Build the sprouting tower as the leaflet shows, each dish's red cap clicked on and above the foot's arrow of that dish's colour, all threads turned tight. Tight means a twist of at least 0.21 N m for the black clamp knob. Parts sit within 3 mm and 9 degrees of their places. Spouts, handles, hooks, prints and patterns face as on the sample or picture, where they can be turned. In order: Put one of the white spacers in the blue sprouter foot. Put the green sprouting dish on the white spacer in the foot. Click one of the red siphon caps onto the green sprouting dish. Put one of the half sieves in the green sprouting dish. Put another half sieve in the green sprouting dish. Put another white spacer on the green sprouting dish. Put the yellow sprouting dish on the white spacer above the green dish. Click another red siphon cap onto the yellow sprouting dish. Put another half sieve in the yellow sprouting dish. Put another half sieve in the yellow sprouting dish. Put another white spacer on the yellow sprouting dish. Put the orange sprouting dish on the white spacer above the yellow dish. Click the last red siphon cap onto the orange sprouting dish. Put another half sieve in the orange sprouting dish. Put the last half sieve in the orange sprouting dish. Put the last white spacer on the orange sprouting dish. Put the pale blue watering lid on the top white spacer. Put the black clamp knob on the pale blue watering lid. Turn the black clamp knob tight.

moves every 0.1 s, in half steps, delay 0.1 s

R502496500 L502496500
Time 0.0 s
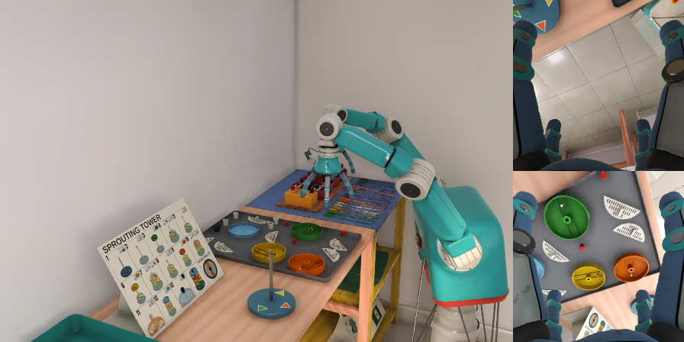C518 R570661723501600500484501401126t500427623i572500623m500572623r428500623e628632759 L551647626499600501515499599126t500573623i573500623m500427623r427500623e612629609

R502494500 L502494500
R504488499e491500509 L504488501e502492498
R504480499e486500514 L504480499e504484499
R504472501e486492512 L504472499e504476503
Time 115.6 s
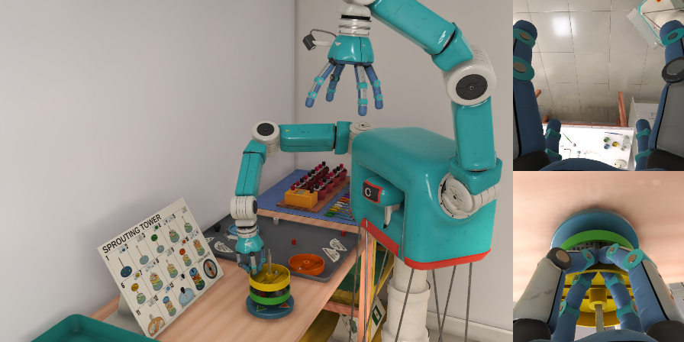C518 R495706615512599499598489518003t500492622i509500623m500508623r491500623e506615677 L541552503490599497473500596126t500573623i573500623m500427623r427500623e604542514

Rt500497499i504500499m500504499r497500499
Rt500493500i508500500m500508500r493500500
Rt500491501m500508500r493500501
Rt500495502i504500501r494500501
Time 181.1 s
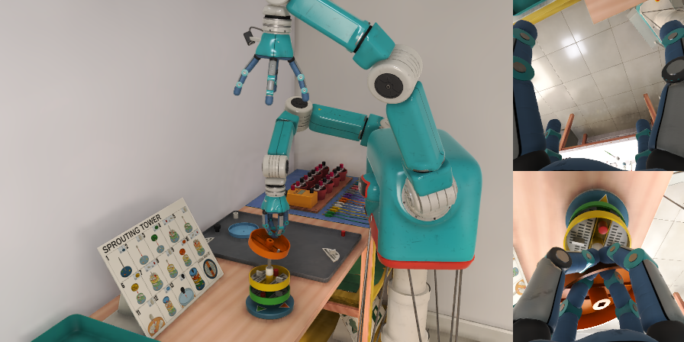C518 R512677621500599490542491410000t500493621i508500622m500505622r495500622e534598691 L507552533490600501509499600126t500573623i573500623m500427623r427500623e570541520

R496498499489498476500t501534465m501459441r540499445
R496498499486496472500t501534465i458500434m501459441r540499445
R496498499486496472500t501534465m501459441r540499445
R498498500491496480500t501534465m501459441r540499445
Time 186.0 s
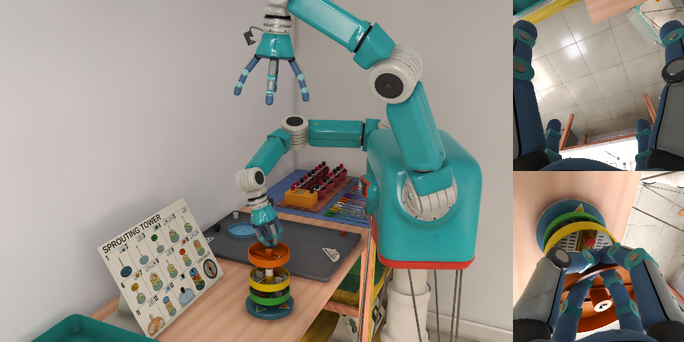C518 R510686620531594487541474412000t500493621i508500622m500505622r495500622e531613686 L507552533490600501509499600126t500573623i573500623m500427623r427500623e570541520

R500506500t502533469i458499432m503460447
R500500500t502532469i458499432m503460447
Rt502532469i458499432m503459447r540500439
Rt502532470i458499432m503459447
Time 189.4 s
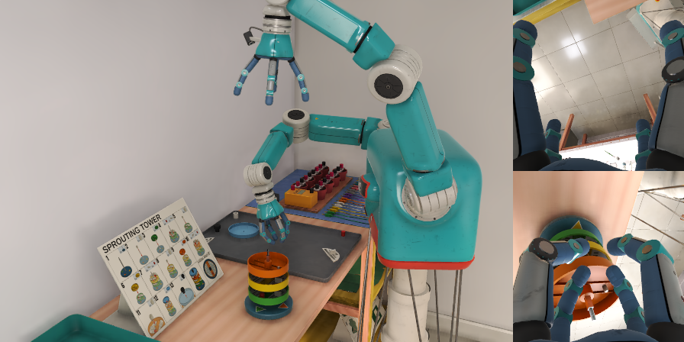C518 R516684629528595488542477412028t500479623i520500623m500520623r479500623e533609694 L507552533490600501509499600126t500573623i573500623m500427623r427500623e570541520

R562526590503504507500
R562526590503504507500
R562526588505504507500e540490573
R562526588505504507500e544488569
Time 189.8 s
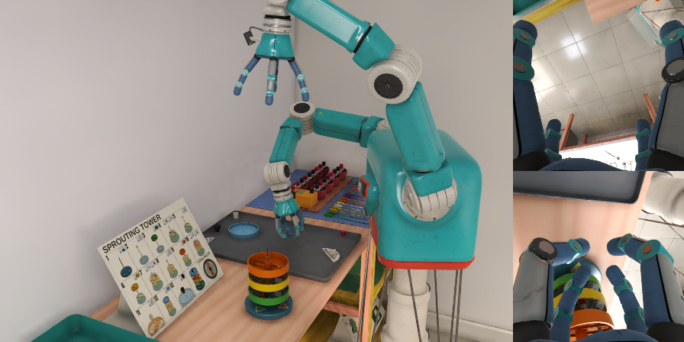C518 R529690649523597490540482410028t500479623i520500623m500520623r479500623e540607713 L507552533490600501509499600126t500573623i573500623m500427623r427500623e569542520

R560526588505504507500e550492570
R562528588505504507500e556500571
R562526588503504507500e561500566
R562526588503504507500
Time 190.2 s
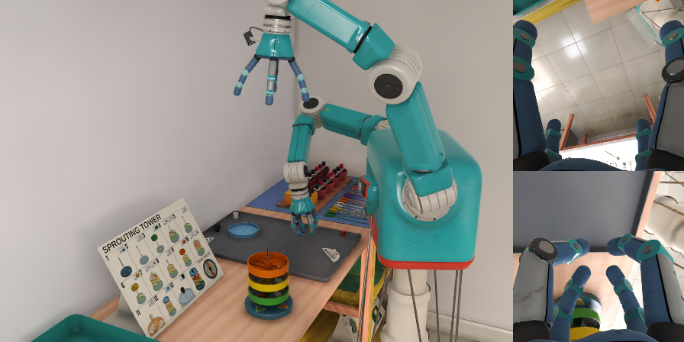C518 R542697668517598493538487409028t500479623i520500623m500520623r479500623e551605728 L507552533490600501509499600126t500573623i573500623m500427623r427500623e569542520

R560526588505504507500
R560526588505504507500
R562526590505504507500
R562526588503504507500
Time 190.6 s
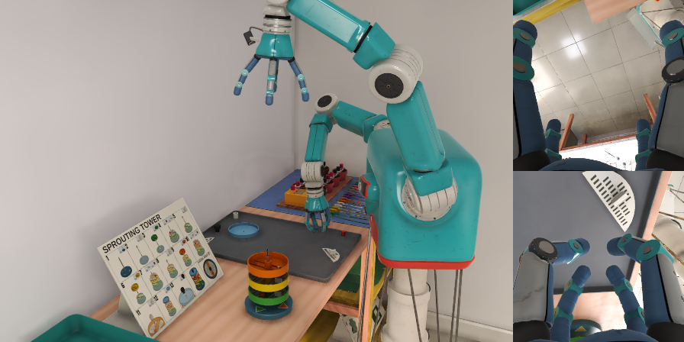C518 R555703687511599495536491407028t500479623i520500623m500520623r479500623e568605742 L507552533490600501509499600126t500573623i573500623m500427623r427500623e570541520

R562526586503504507500
R562526588505504507500
R560526588505504507500
R560526588503504507500
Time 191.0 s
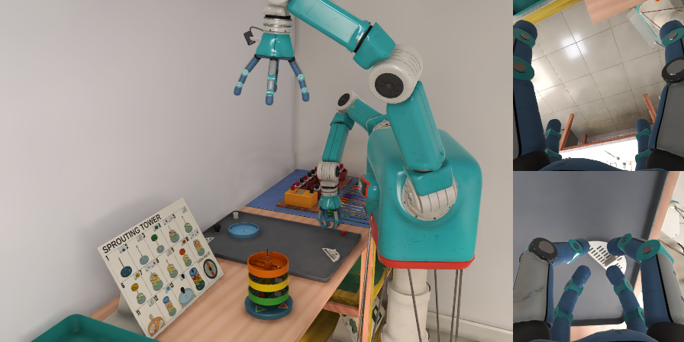C518 R568709706506600497533496406028t500479623i520500623m500520623r479500623e590605751 L507552533490600501509499600126t500573623i573500623m500427623r427500623e570541520

R556524583503504507500
R553522579503504507500
R538516556503502507500
R525508536
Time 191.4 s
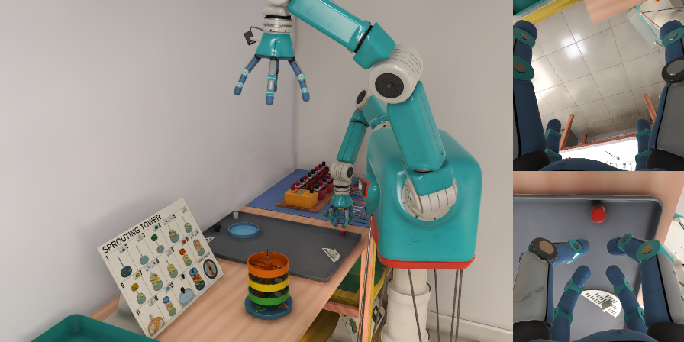C518 R580714724501600499530499405028t500479623i520500623m500520623r479500623e608602753 L507552533490600501509499600126t500573623i573500623m500427623r427500623e570541520

R512502516
hold
R500498500500502500500
hold
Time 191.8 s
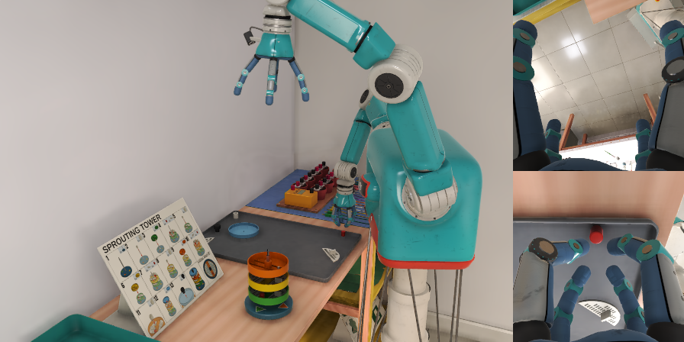C518 R582715727500600500530500405028t500479623i520500623m500520623r479500623e612601753 L507552533490600501509499600126t500573623i573500623m500427623r427500623e570541520

R500500500
R498510500
R498524502
R498534502
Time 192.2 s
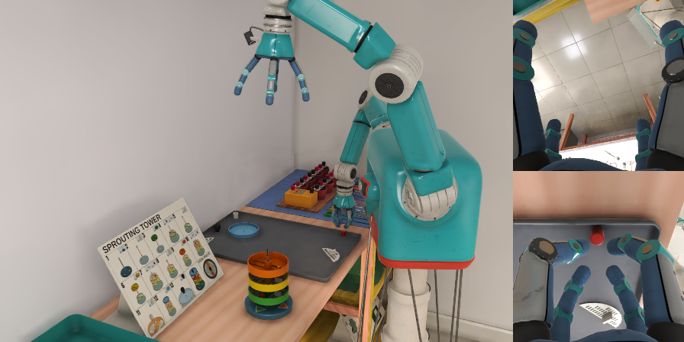C518 R582717727500600500530500404028t500479623i520500623m500520623r479500623e611601753 L507552532490600501509499600126t500573623i573500623m500427623r427500623e570541520

R498536502
R498532502
R500524500
R502512500
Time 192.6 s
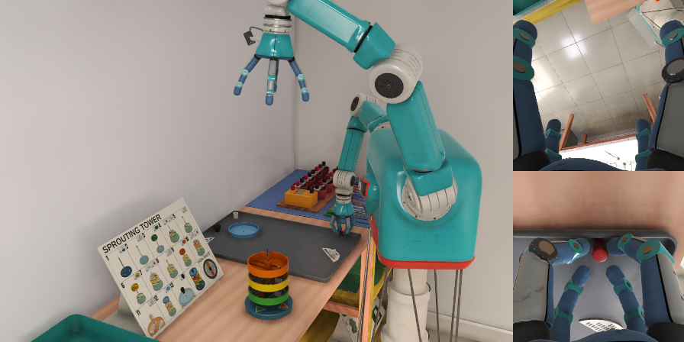C518 R581725727500600500530500404027t500480623i520500623m500520623r479500623e604607754 L507552533490600501509499600126t500573623i573500623m500427623r427500623e570541520

hold
hold
Rt500503500i498500501m500496500r504500500
Rt500504500i497500501m500495500r505500500
Ri497500501r505500500
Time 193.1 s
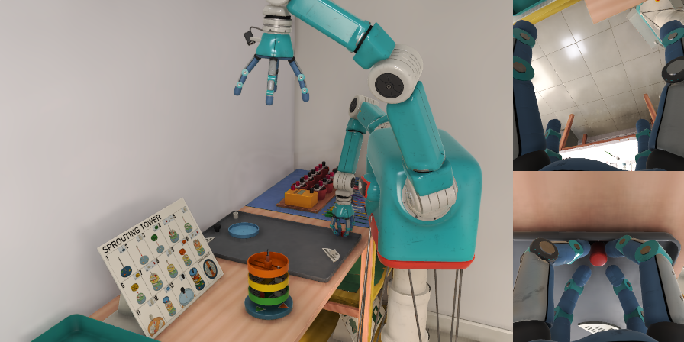C518 R581726727500600500529500404025t500481623i517500623m500519623r481500623e602608754 L507552532490600501509499600126t500573623i573500623m500427623r427500623e570541520

Rt500504500i496500500m500495500r505500500
Rt500504500i495500500m500495500r505500500
Rt500504500i495500500m500495500r506500500
Rt500504501i495500500m500495500r506500500
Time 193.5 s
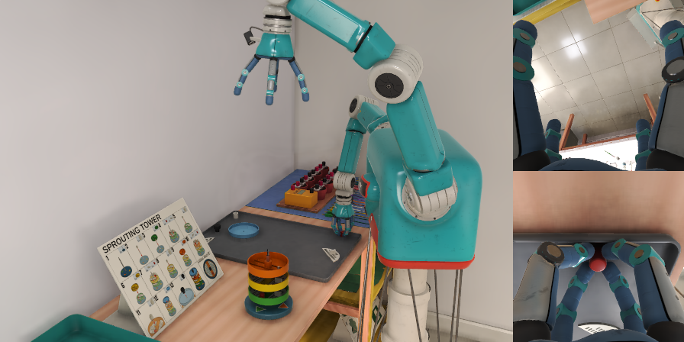C518 R581726727500600500530500404015t500486623i513500623m500513623r486500624e602608754 L507552533490600501509499600126t500573623i573500623m500427623r427500623e570541520

Rt500501500i498500499m500498499r503500499
Rt500504497i491500495m500492495r509500495
Rt500509494i485500491m500486492r515500491
Rt500511493i483500489m500484490r517500489
Ri484500490m500485491
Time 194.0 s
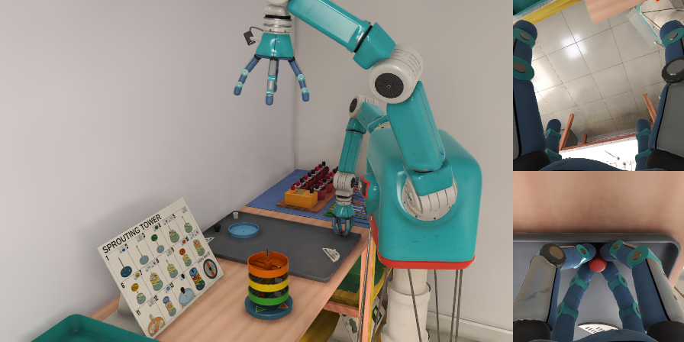C518 R581726727500600500530500404011t500487623i512500623m500511623r488500624e602608754 L507552533490600501509499600126t500573623i573500623m500427623r427500623e570541520

Rt500509495i484500491
hold
Rr516500491
R500496500
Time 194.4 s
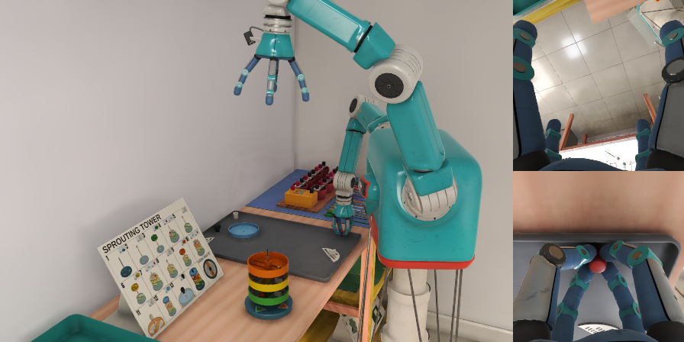C518 R581726727500600500530500404010t500488622i511500623m500511622r488500623e602608754 L507552533490600501509499600126t500573623i573500623m500427623r427500623e570541520

R500484500
R500466498
R496448489
R487438478500502500500
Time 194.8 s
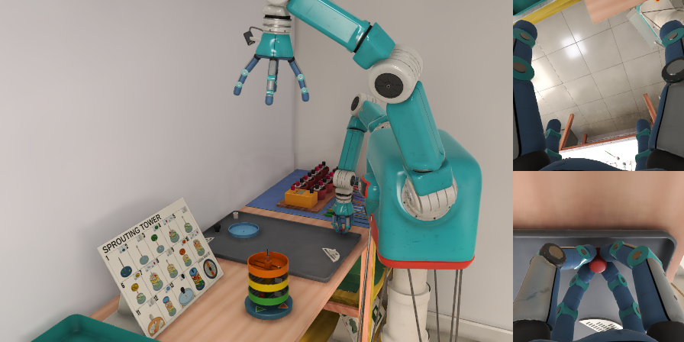C518 R581723727500600500530500404010t500488622i511500623m500511622r488500623e605606754 L507552533490600501509500600126t500573623i573500623m500427623r427500623e570541520

R471446453
R456460431498502500500
R445468417498502500500
R442470415500502500500
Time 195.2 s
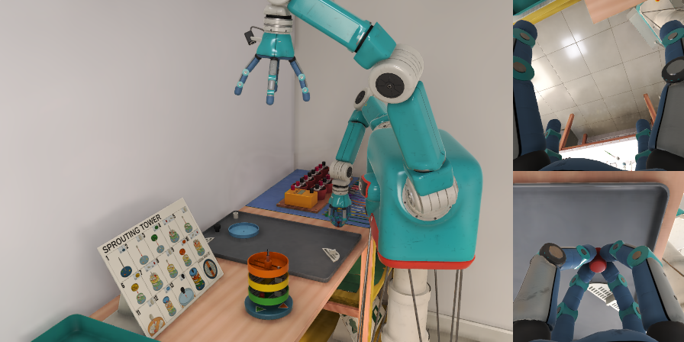C518 R575712718500600500528500404010t500488622i511500623m500511622r488500623e606602753 L507552533490600501509500600126t500573623i573500623m500427623r427500623e570541520

R444470415500502500500
R444468413498504502500
R442468413
R442470413
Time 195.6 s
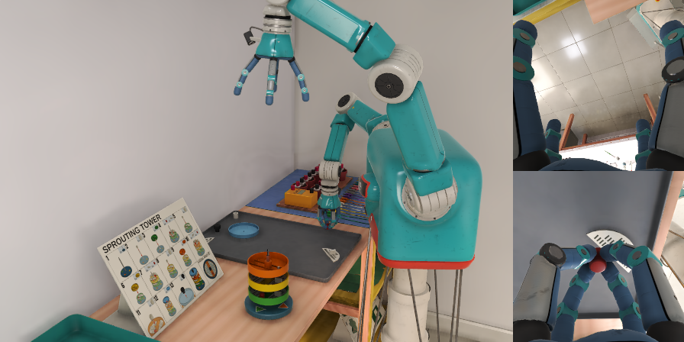C518 R562706699500600499526499404010t500488622i511500623m500511622r488500623e588607751 L507552533490600501509500600126t500573623i573500623m500427623r427500623e570541520

R444470413500502500500
R444468413500504500500e403504443
R446470411498504502500e410500436
R449472410
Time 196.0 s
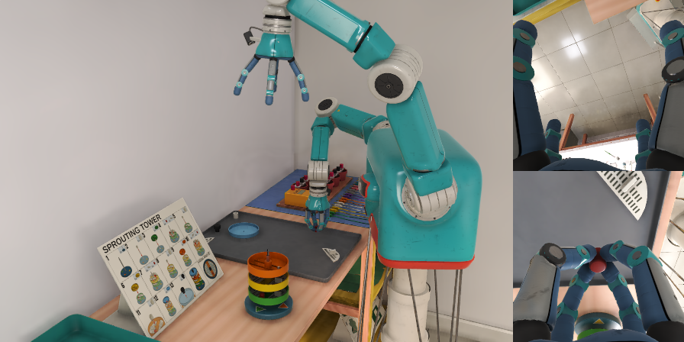C518 R550699680500600499525499403010t500488622i511500623m500511622r488500623e566609741 L507552533490600501509499600126t500573623i573500623m500427623r427500623e570541520

R453472408498502500500
R457472405
R462474401500502502500
R466474400500504502500
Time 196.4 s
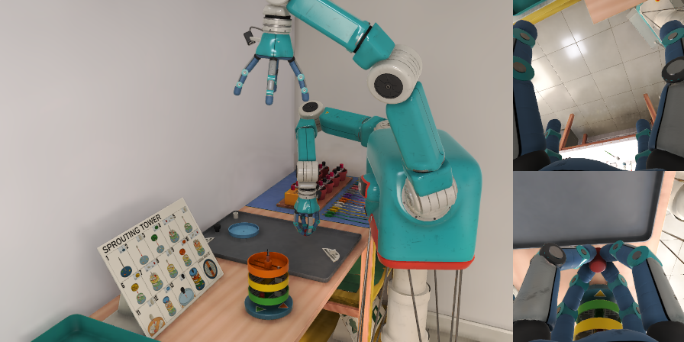C518 R539694660500600498523498403010t500488622i511500623m500511622r488500623e549609726 L507552533490600501509500600126t500573623i573500623m500427623r427500623e570541520

R468474400498504502500e449496410
R468476400
R468476400498502502500
R468476398
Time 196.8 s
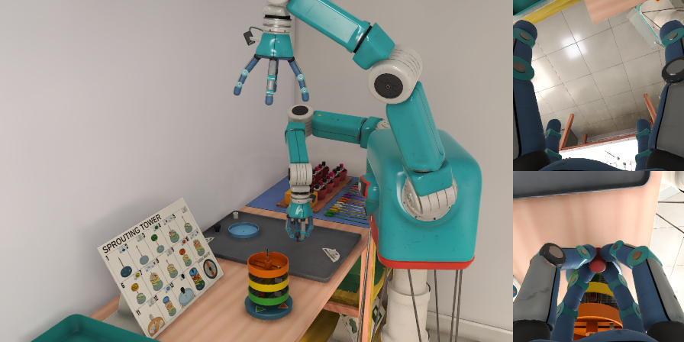C518 R531689638499600497521497402010t500488622i511500623m500511622r488500623e537609707 L507552533490600501509500600126t500573623i573500623m500427623r427500623e570541520

R470476401500502502500
R470476401500504500500
R468476400498504502500e489496409
R469480407498502502500
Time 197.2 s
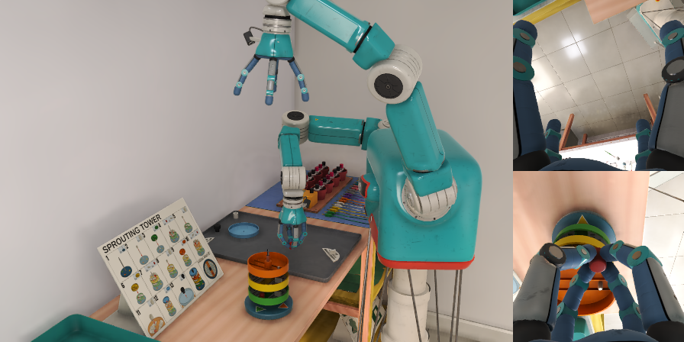C518 R524684616499600497518497402010t500488622i511500623m500511622r488500623e531609687 L507552533490600501509500600126t500573623i573500623m500427623r427500623e570541520

R472490427
R476504454
R480514483
R486520502
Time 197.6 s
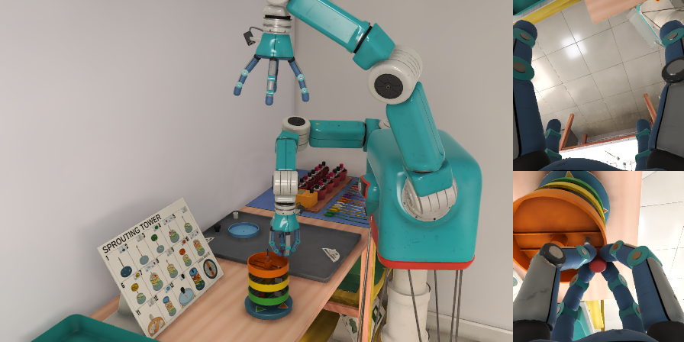C518 R517682600498600496517497402010t500488622i511500623m500511622r488500623e530610671 L507552532490600501509499600126t500573623i573500623m500427623r427500623e570541520

R493514507
hold
hold
hold
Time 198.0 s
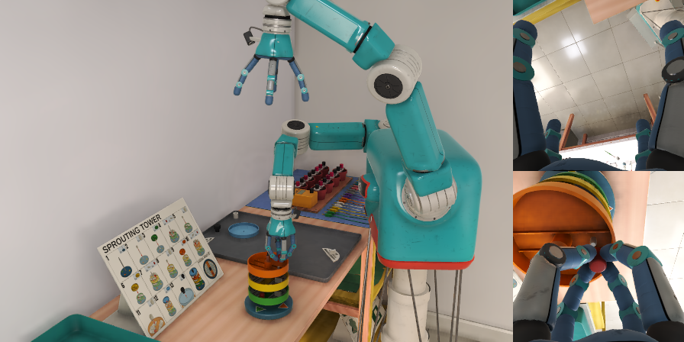C518 R515686600498600496518496402010t500488622i511500623m500511622r488500623e530613671 L507552533490600501509499600126t500573623i573500623m500427623r427500623e569541520

R495508503
R491518505
R495520503
R498518502
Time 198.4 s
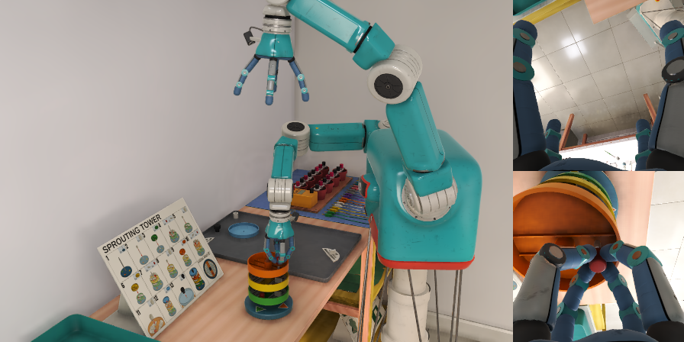C518 R514688601498600496518496402010t500488622i511500623m500511622r488500623e530614671 L507552533490600501509499600126t500573623i573500623m500427623r427500623e569541520

R500516500
R502512500t500507496i488499493m501489494r512499493
R502508500t500502499i496500498m500496498r504500498
Rt500499500i501500500m500501500r499500500
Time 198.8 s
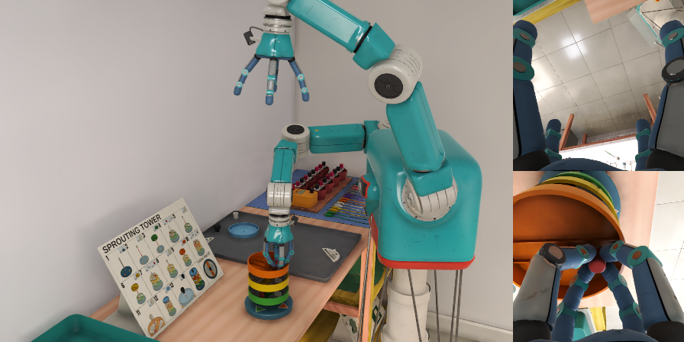C518 R514691601498600496517496402010t500488622i511500622m500511622r488500623e530616671 L507552533490600501509499600126t500573623i573500623m500427623r427500623e569541520

Rt500498500i502500500m500502500r498500500
Rt500497500i503500500m500503500r497500500
R502498500i503500500
Rm500502500
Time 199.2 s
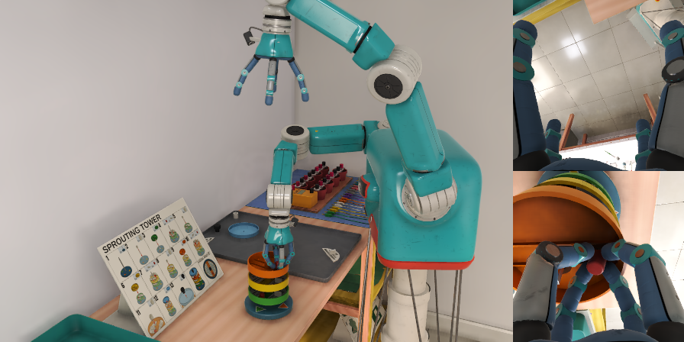C518 R514692601498600496518496402016t500485622i513500622m500513622r485500623e530617671 L507552532490600501509499600126t500573623i573500623m500427623r427500623e570542520

Rt500501500
R502494500t500501500i502500501
R502486500i502500501
R502478500
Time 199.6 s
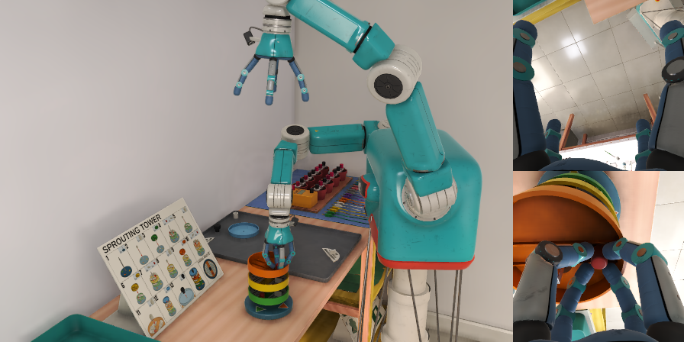C518 R514692601498600496518496402017t500485622i515500623m500515622r484500623e530617671 L507552533490600501509499600126t500573623i573500623m500427623r427500623e569542520

R502478498505502505500i502500500m500501500r499500500
R500484498512502512500t500499500m500502500
R500490498517500519500t500498501m500502501e505470466
R500492500519500521500r499500500
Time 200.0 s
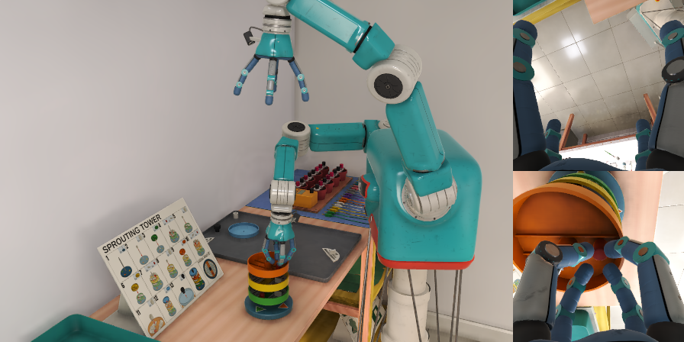C518 R514688601492600502517503401019t500484622i517500623m500516622r483500623e530614669 L507552533490600501509500600126t500573623i573500623m500427623r427500623e569541520

R500494500516500516500
R500496500510500512500t500499500m500501500
R500496500
hold
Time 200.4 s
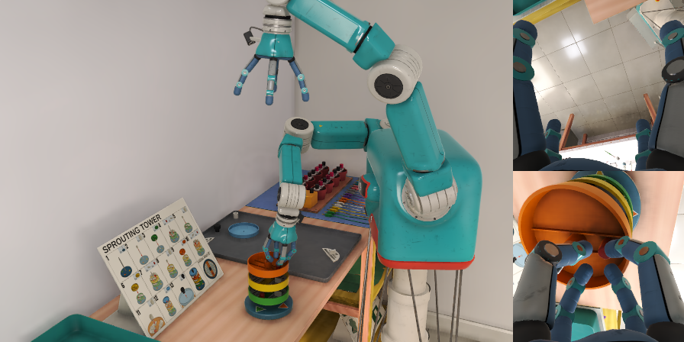C518 R513688601481598512516515402022t500483623i517500623m500517623r483500623e531609662 L507552533490600501509499600126t500573623i573500623m500427623r427500623e569541520

hold
Rt500505500i496500500m500495500r505500500
hold
Rt500505500i496500500m500495500r505500500
Rt500505500i495500500m500495500r506500500
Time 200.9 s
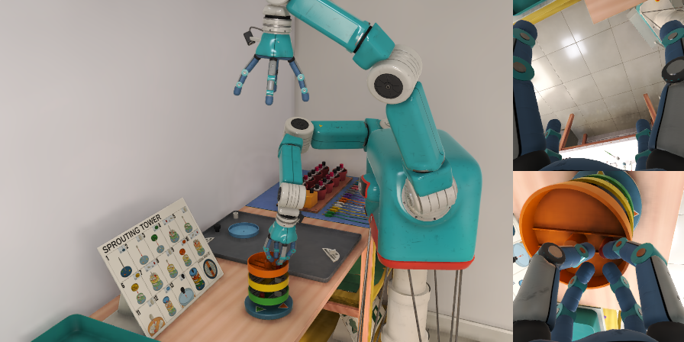C518 R513688601481598512516515402015t500487623i514500623m500514623r486500623e532609662 L507552533490600501509499600126t500573623i573500623m500427623r427500623e570541520

Rt500505500i495500500m500495500r505500500
Rt500505500i495500500m500495500r506500500
Rt500505500i495500500m500494500r506500500
Rt500505500i495500500m500494500r506500500
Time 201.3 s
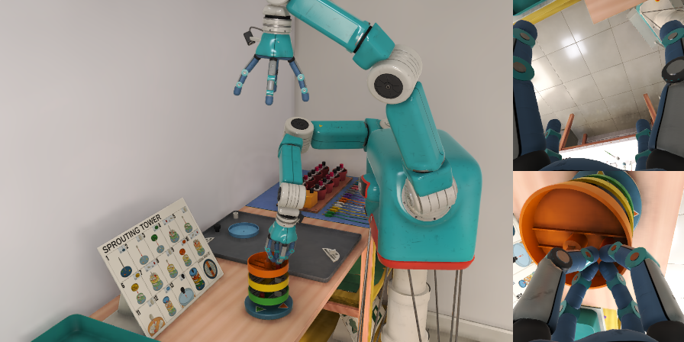C518 R513688601482598512516515402004t500492623i510500623m500509624r491500624e531609662 L507552533490600501509499600126t500573623i573500623m500427623r427500623e570541520

Rt500505500i494500500m500494499r506500499
Rt500504498i495500498m500495497r506500497
Rt500507496i491500495m500491495r511500494
Ri492500496r510500495
Rt500507497i492500496m500491496r510500495
R502502500
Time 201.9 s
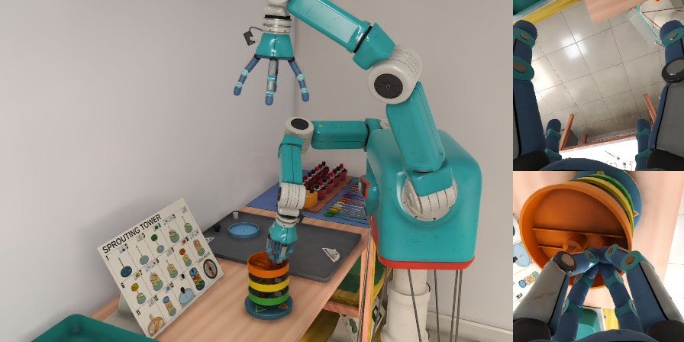C518 R513688601482598512516515402000t500494624i508500624m500507624r493500625e531609662 L507552533490600501509499600126t500573623i573500623m500427623r427500623e570541520

R502508500
R502514500t500506497r509500495
R502516500
R502522500502500500500
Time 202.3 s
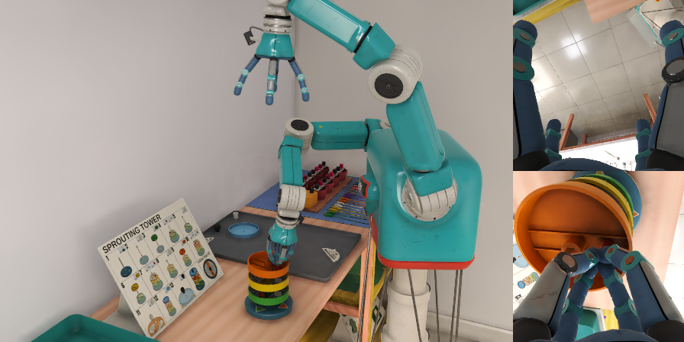C518 R513689601481597512516515402000t500494624i507500624m500506624r493500625e531610662 L507552533490600501509499600126t500573623i573500623m500427623r427500623e570541520

R502528502
R501528504i494500497m500493497
Rt500505496m500494497r509500495
hold
R501526504i495500497
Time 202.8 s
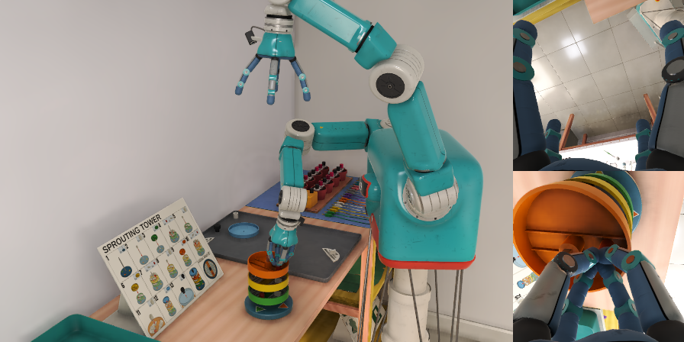C518 R513690601480597512516515402000t500494624i507500623m500505623r493500625e532611661 L508552533490599501509499600126t500573623i573500623m500427623r427500623e570541520

Rt500505497
R501518504i495500498m500495498r508500496
R501504504
R506486501t500503498i497500499m500497498r506500496
R513466496t500496499i504500500m500504500r498500498
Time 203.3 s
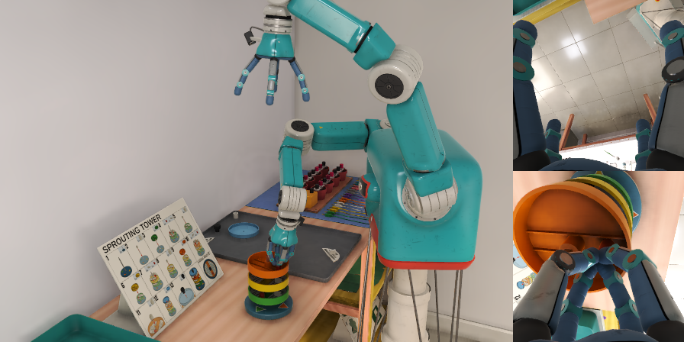C518 R513690601481597512516516402000t500493623i507500623m500506623r492500625e531611661 L507552532490600501509499600126t500573623i573500623m500427623r427500623e570542520

R523456497500498500500t500489500i510500500m500512500r490500499
R531462509500496498500t500488500i512500500m500514500r488500499
R537478534501490496500m500511500r490500500e497476532
R543500563501484494500t500496500i505500500m500505500e495480558
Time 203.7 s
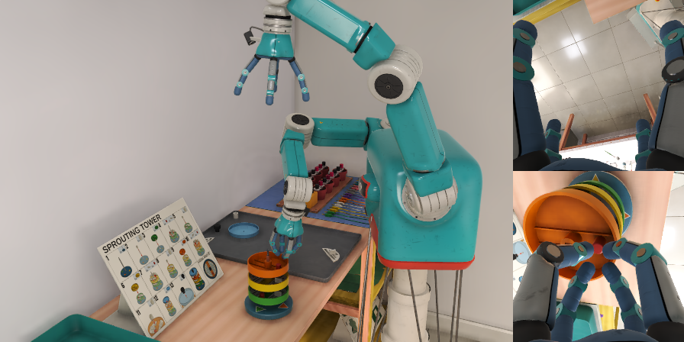C518 R518682602482598512518515403020t500483623i517500623m500516623r484500623e532606663 L507552532490600501509499600126t500573623i573500623m500427623r427500623e569542520

R547516580501480492500t500499500r498500500
R550526588501476492500
R550532588501476492500t500501500i499500500r501500500
R550532588499476492500m500499500
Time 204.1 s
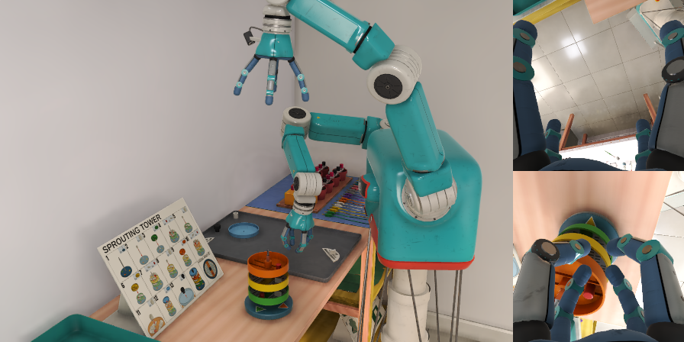C518 R529686619485598510535515407025t500481623i520500623m500519623r481500623e531604678 L507552533490600501509499600126t500573623i573500623m500427623r427500623e569542520

R550534588499476492500
R550534588501476492500
R548534586501476492500i499500500r501500500
R550534586499476492500e523510574
